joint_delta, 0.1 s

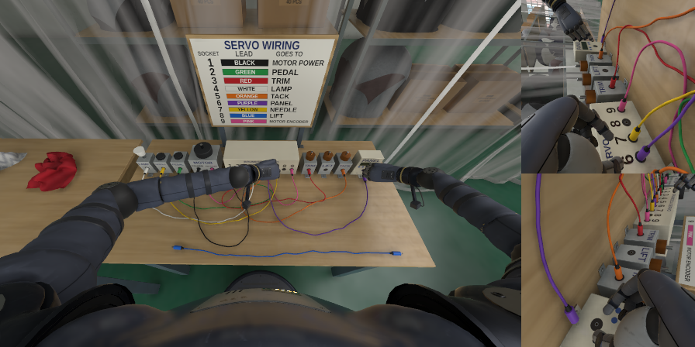R joints 31 63 -52 63 133 -38 -147, 576 -489 66, 70 -17 -70, 10 98 -14, 11, tips 15 28 124, 15 65 125, 6 44 74, -10 40 66, -21 39 60. L joints 53 26 -86 95 15 -32 -7, 558 -37 108, 70 -2 -71, -3 100 -5, 12, tips 15 -28 124, 16 -66 126, 6 -44 74, -10 -40 66, -21 -39 59. Torso joints 797. Base. Head 0 54. Camera 123 0 699, 58 0 -81, 0 -100 0

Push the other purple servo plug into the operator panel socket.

R493458550403563409443501t500500500i500500500m500500500l500500500 L500500500500500500500501t500499500i501501500m500500500r500500500l500500500 B500500500
